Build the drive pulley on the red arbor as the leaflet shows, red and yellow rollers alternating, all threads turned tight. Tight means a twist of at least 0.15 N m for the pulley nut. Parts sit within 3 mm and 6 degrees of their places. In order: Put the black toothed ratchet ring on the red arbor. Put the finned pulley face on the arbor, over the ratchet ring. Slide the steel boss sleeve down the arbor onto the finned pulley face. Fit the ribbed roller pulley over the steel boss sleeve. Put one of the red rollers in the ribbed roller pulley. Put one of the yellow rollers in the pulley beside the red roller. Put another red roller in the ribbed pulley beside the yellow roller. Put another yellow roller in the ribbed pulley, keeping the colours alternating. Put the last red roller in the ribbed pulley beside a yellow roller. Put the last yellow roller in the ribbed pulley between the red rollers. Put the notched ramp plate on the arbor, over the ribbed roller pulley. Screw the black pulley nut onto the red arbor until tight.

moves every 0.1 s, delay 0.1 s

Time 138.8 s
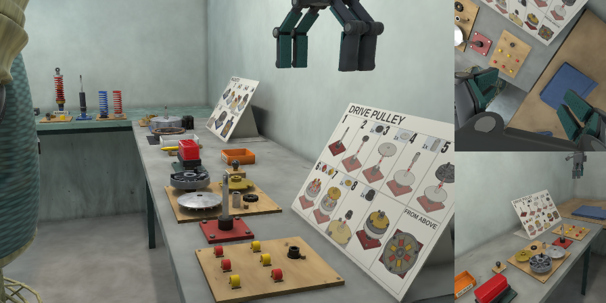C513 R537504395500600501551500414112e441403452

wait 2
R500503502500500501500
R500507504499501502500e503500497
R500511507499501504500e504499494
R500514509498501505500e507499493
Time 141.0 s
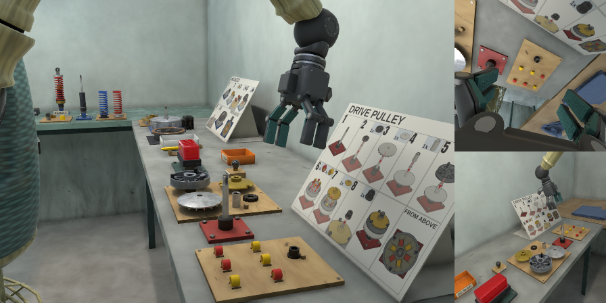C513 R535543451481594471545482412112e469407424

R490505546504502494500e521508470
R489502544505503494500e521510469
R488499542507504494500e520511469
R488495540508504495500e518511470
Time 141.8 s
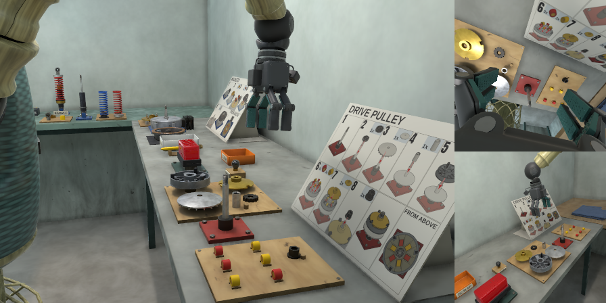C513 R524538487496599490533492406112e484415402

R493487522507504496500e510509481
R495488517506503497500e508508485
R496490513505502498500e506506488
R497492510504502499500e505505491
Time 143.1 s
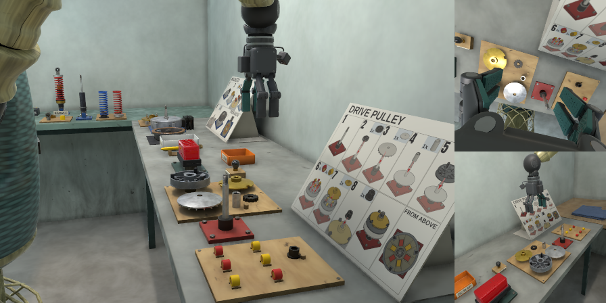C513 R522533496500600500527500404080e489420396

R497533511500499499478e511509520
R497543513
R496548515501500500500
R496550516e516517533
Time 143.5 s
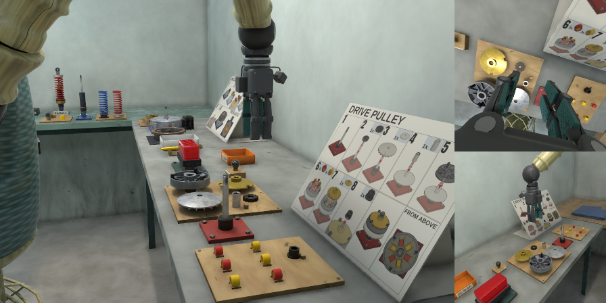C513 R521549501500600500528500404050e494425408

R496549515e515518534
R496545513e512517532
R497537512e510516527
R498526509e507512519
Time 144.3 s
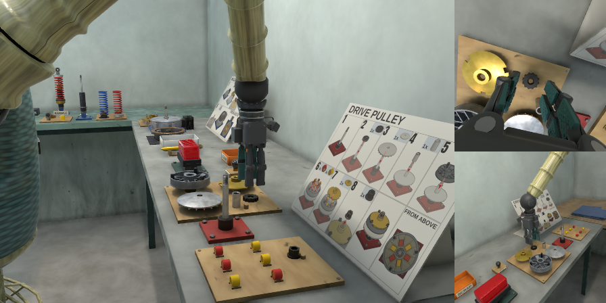C513 R518576509500600500528500404050e501434425

hold
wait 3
R500502499
R500505499
R500510499
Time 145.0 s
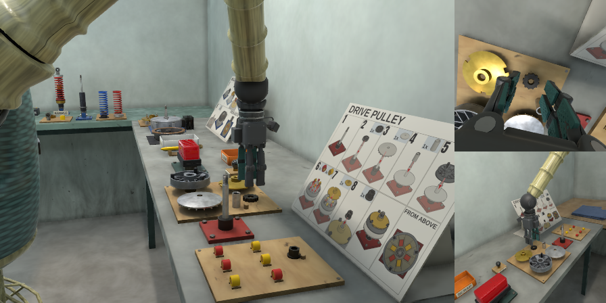C513 R518576509500600500528500404050e501435425

R500513500500499500500
R500515500
R500516499e505507507
R500514499e505507507
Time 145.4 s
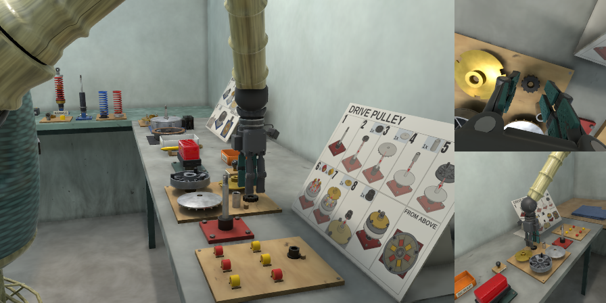C513 R518582509500600500528500404050e503438428

R500511500e503505506
R500507501e501504504
R499505500e501503503
Re500501501
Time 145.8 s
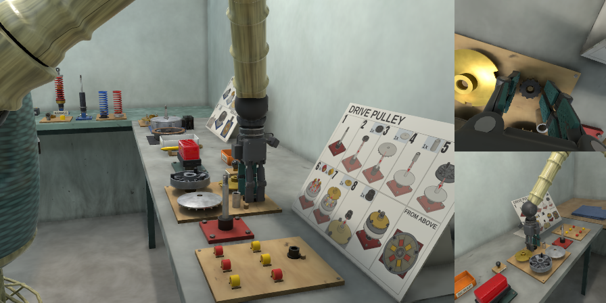C513 R518587509500600501528501404050e504439430

hold
hold
R500500500500500499481
R500500500
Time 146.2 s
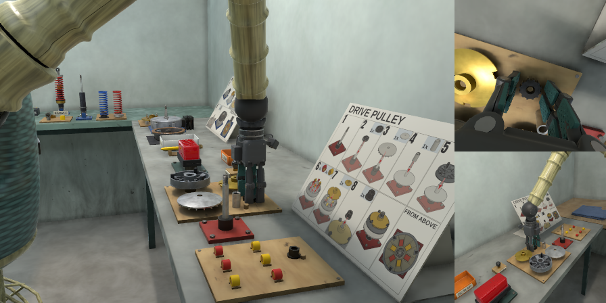C513 R518587509500600501528501404049e503439431

hold
hold
hold
R500499500500500500492
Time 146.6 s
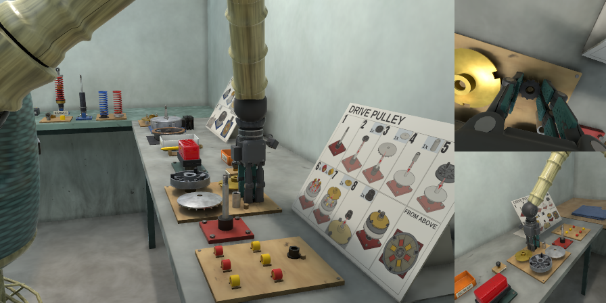C513 R518587509501600500528500404037e503439431

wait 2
R500500500
hold
R500496500
R500491500
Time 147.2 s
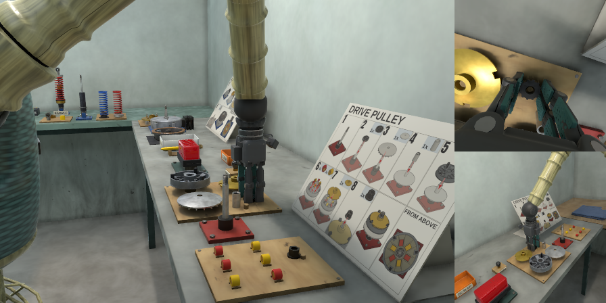C513 R518586509501600500528500404037e503439431

R498483497500501500500e498492488
R497476492500503500500
R494471484500506501500
R490470476500508501500
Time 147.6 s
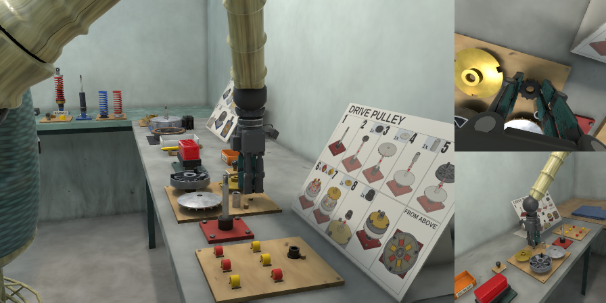C513 R517577505500600501524501403037e500433423

R488469468500510500500
R486470462499513500500e476473464
R485471460499514500500e476475462
R485472459499514501500
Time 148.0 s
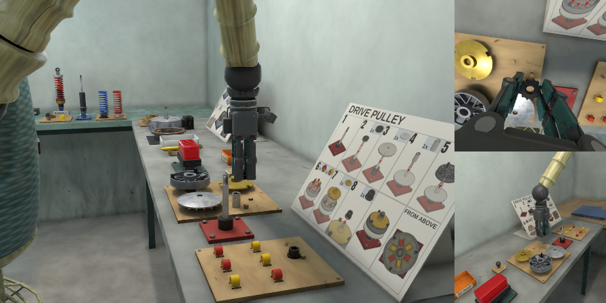C513 R511563487501600501503501400037e490421408

R484474459499514501500
R484477459499514500500
R486483462500513500500e473483467
R487488466500512501500e478488472
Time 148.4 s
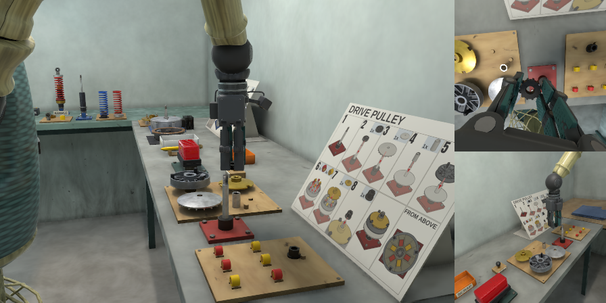C513 R505554470501600501484501401037e478411392

R491494474499509501500e484492482
R494497485499505500500e490495491
R497499494e495498497
R499500498499501500500e499500500
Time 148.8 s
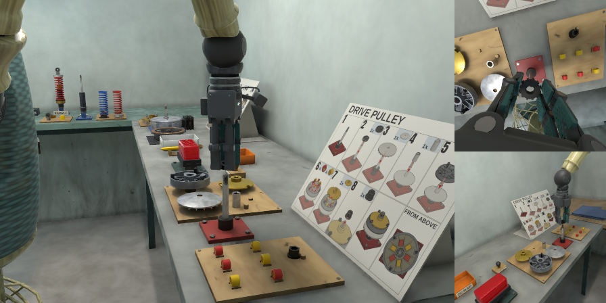C513 R503553464500600501477501403037e473409386

Re500500501
hold
hold
hold
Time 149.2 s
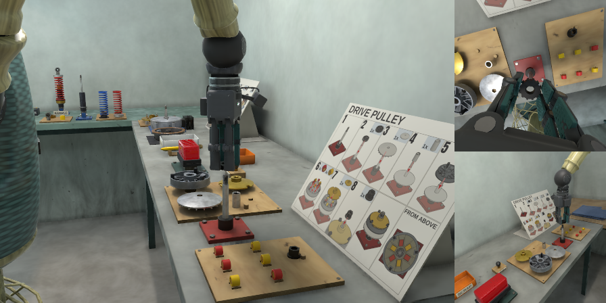C513 R503553464500600500476500403037e473409386

hold
R500501500
R500503500
R500507500
R500511500
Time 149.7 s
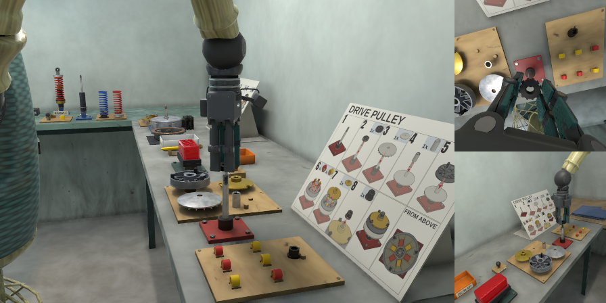C513 R503554464500600500476500403037e473409388

R500516500
R500520500
R500526500e514507518
R500530500
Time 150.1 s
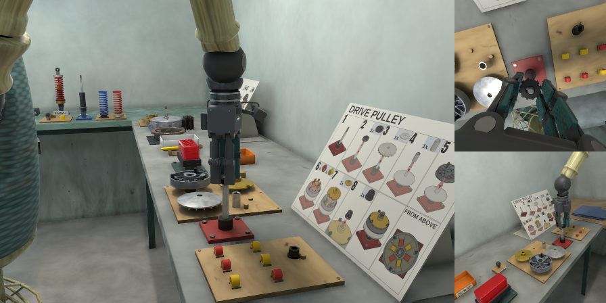C513 R503563464500600500476500403037e478411394

R500533501
R500532501
R500526501
R500519501e509508517
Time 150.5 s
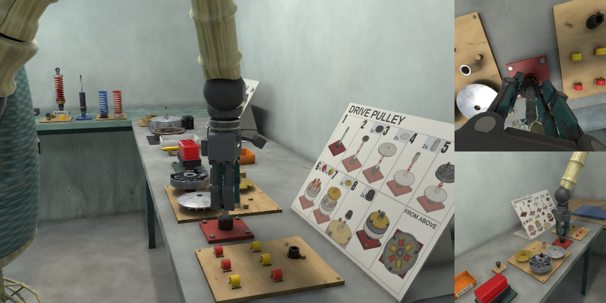C513 R503577464500600500476500403037e484415407

R500511501
R500505501500499500500
hold
hold
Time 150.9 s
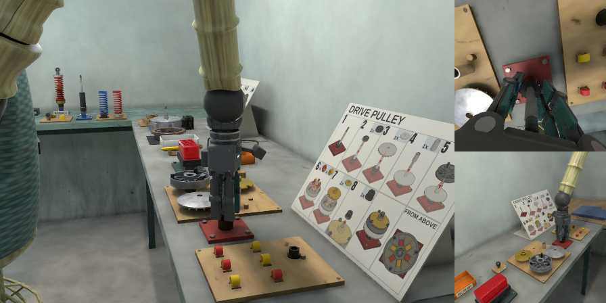C513 R503580464500600500477500403037e485417410

hold
R500499501501500500513
hold
hold
hold
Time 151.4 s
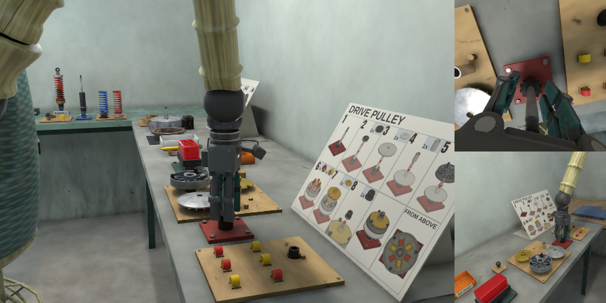C513 R503580464500600501477501403050e485417410

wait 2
R500495500
R500488500
R499477500
R499467500e485488471
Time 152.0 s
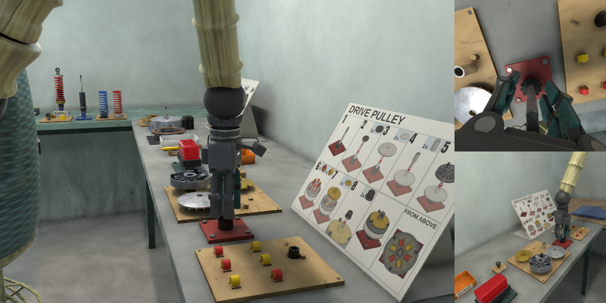C513 R503577464500600501477501403050e483415405

R499460502499501500500e483488466
R499457506499501500540e481488468
R497461513500502500540
R495468521500503500540
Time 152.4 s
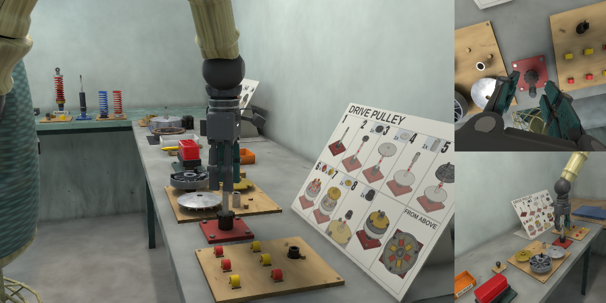C513 R502559466501600500476501403056e475409392

R493483530500504500540
R493498534500505501524e502499529
R494515532500505501500e509504538
R495528528500504500500e512508545
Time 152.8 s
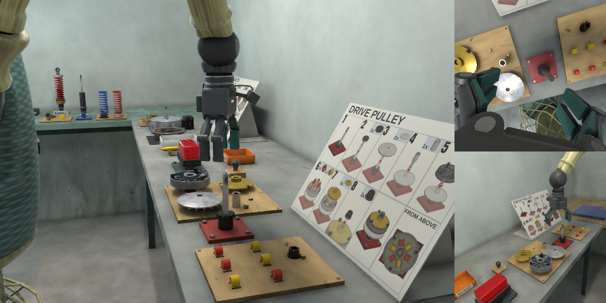C513 R499554478500600500470500405112e474408404

R495537523501503500500
R495542518501502500500
R497541513501502500500
R498535511e511516537
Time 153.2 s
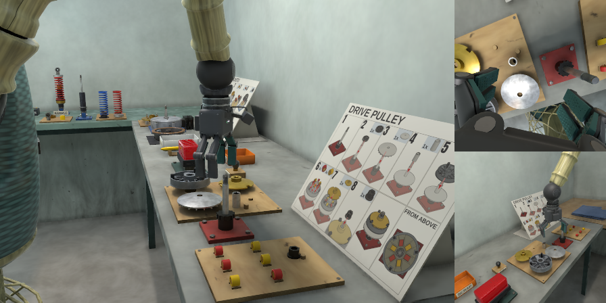C513 R497570488500600500465500406112e479414425

R498525508500501500500e508512526
R499515504e503507516
R499506501e501503507
Re500500502
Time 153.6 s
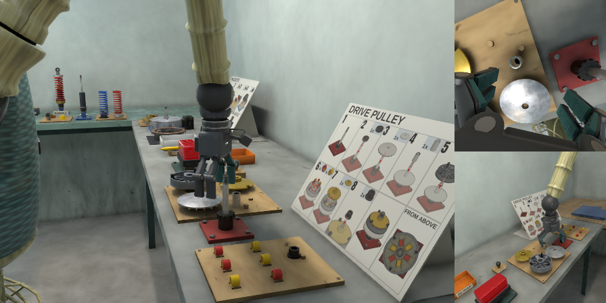C513 R496580491500600500464500407112e481418433

R500500500
hold
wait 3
R500502500
R500505499
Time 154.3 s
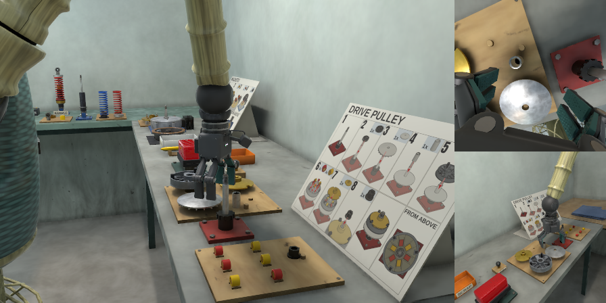C513 R496580491500600500464500407112e481418434

R500509498
R500512498
R499513500e503506511
R498512501e502506511
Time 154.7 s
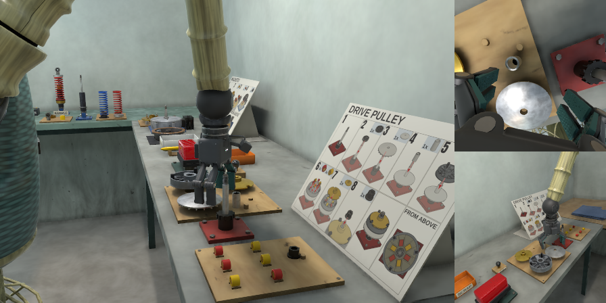C513 R496584490500600500464500407112e482420438

R495509502e499503511
R491505503e496500511
R487501505e493498511
R485500507e491497511
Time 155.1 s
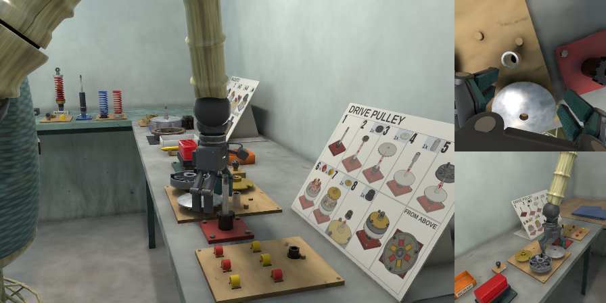C513 R493588491500600500464500407112e481421443

R485500507e490497511
R487500506e491497509
R490500504e494498506
R494500502e498499503
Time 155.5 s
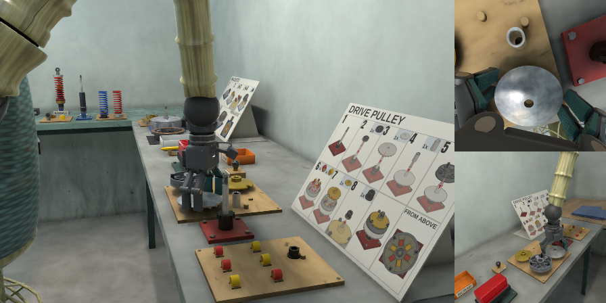C513 R487587494500600500464500407112e477420447

R497500501e500499501
Re500499500
R500500500
hold
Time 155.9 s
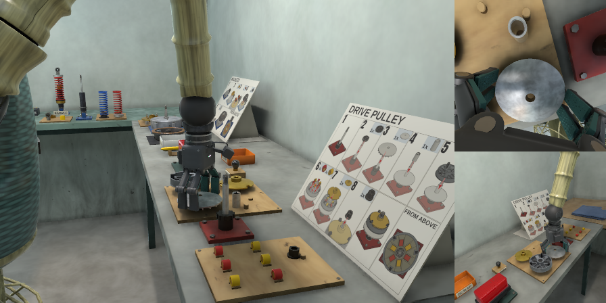C513 R486588494500600500464500407112e476420448

hold
R500500500500500499486
hold
R500499500500500500500
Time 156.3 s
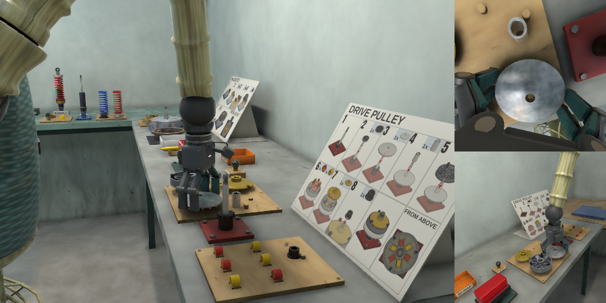C513 R486588494501600500464500407109e475419448

hold
hold
hold
hold
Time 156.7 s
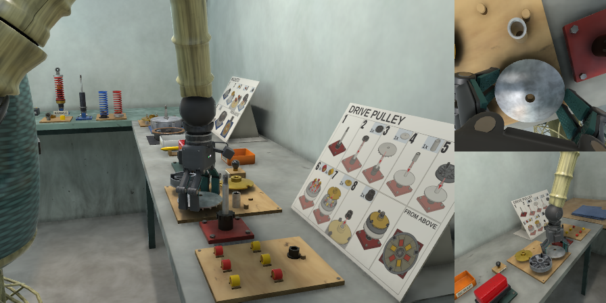C513 R486587494500600500464500407109e476420448

hold
hold
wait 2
R499499501
hold
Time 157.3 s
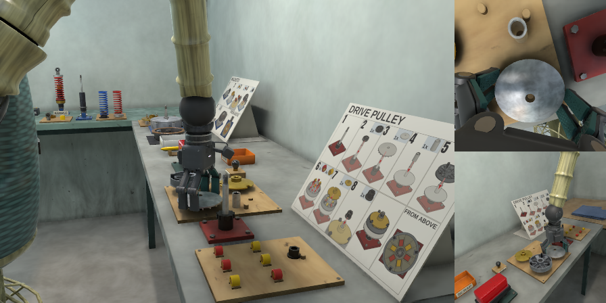C513 R486588494500600500464500407109e476420448

R500499500
hold
hold
R500495500
R500489500e500494487
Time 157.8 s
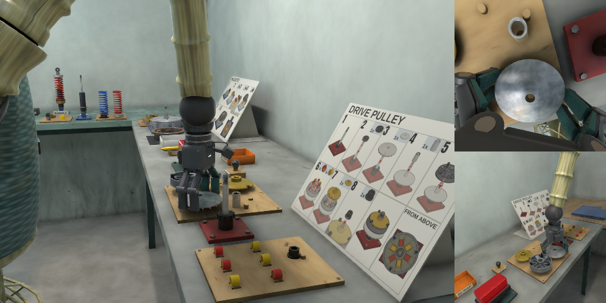C513 R486587494500600500464500407109e476419447

R501480498e499490477
R502472495e497486468
R505465489
R509460482
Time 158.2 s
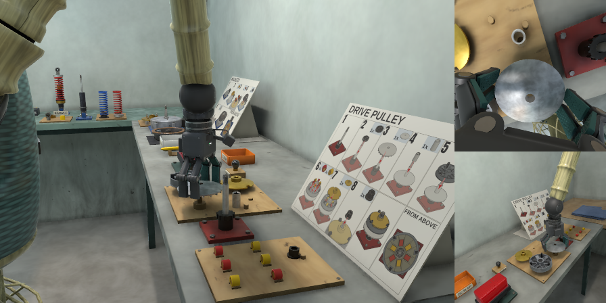C513 R488573491501600500464500407109e474413434

R512459475
R515460470e495487439
R518467466e497492440
R520476463e497496447
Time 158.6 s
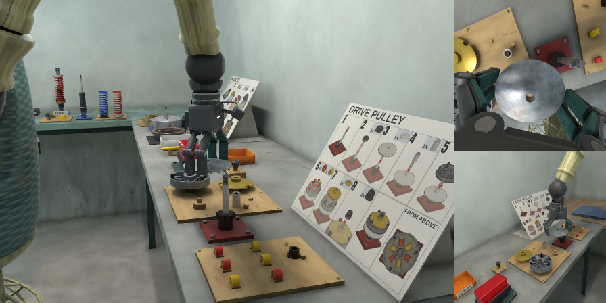C513 R494559479500600501464501407109e472407408

R519488464e498500457
R517496468
R513501476
R508501485
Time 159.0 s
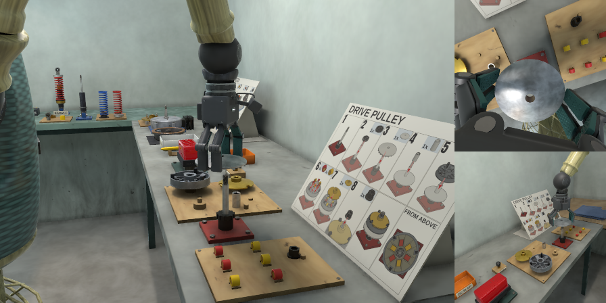C513 R502556466500600501464501407109e472408393

R503501493
hold
hold
hold
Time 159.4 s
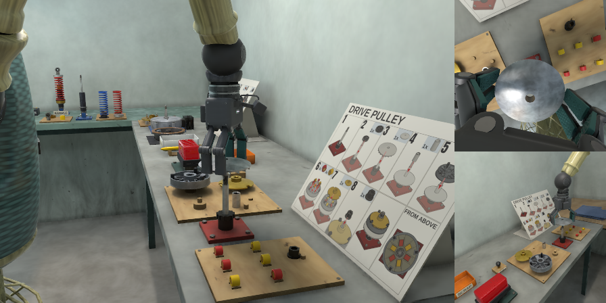C513 R503557464501600500464500407109e472408392

hold
R500499500
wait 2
R500501500500499500500
R500503500500498500500
R500506500500497500500
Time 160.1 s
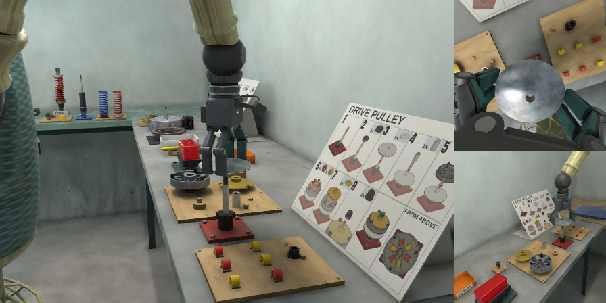C513 R503557464500600500465500406109e473408392

R500509500500496500500
R500513499500496500500e511506505
R501517500e512507509
R501522500
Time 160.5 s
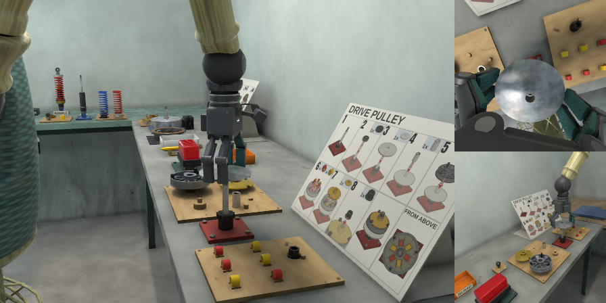C513 R503563464500600500470500405109e477410395

R500525500
R499527500
R499528500e514511526
R500524501
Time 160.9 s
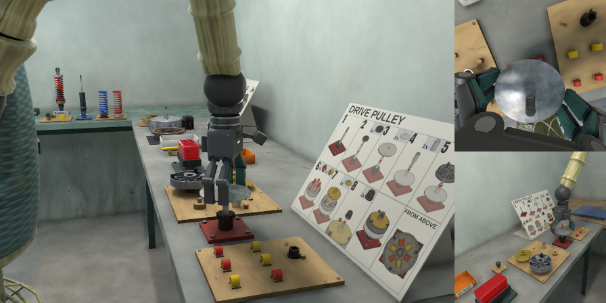C513 R503575464500600500470500405109e483414406

R500518500
R500509500
R499503501
R500501500
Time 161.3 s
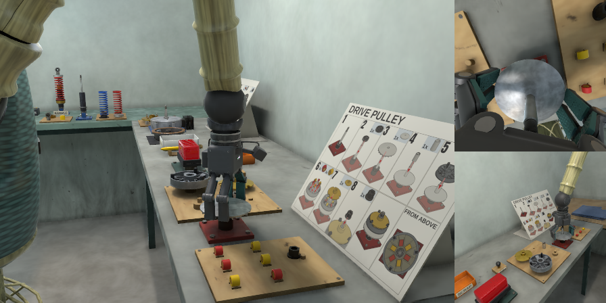C513 R503581464500600500470500405109e485416412

R500500500
hold
hold
R500500500500499500510
hold
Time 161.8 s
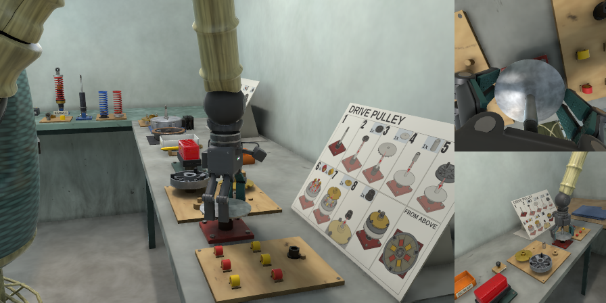C513 R503581464500600500470500405110e485417412

R500499501500500500500
hold
R499500500
hold
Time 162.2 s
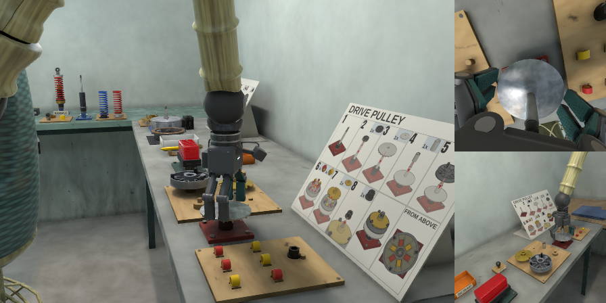C513 R503581464500600500470500405112e485416412

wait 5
R500500500
hold
hold
R500497500
R500492500
R500483500
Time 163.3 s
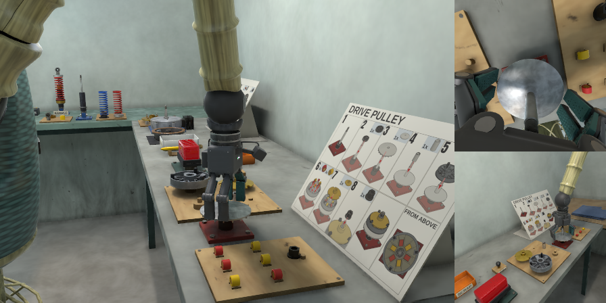C513 R503580464500600500470500405112e484416411

R500474501e490491473
R500466502e486490466
R501461503500500500460e483489466
R501459507500500500460e484490470
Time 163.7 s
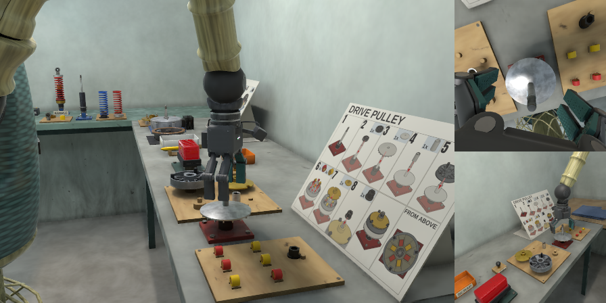C513 R503566464501600500470501404109e478411398

R502462513500500501460
R504473522500499501460
R506486530500498500468
R507502536499498500500
